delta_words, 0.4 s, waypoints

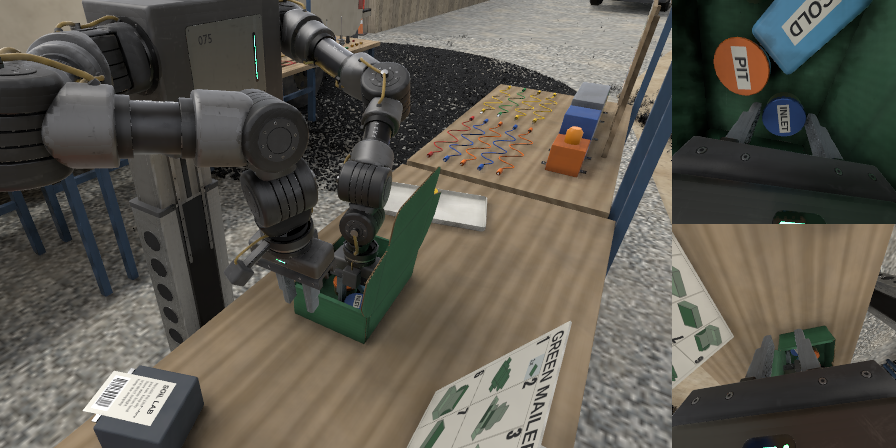R -44 456 499, 9 98 17, -87 0 49, 30. L 58 652 702, 0 100 0, 87 0 -49, 63. Base. Camera 1483, 1 54 84, 100 -2 0

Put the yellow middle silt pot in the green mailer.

R right 0 L right 3 up 84 away 8 cw 1 B500500500
